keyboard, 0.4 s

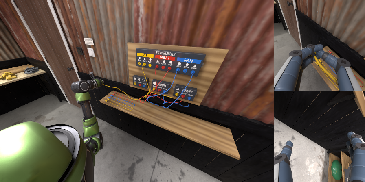R 380 777 110, 61 47 64, 66 -74 -9, 126, tips 0 -75 146, 12 74 147, -12 74 147. L -322 374 670, -27 42 87, 94 -7 33, 0, tips 0 -1 141, 12 0 143, -12 -2 143. Base. Head 27 34. Camera 1515, 0 57 82, 100 0 0

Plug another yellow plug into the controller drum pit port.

L> d78 r47 s9 k1 e16 j1
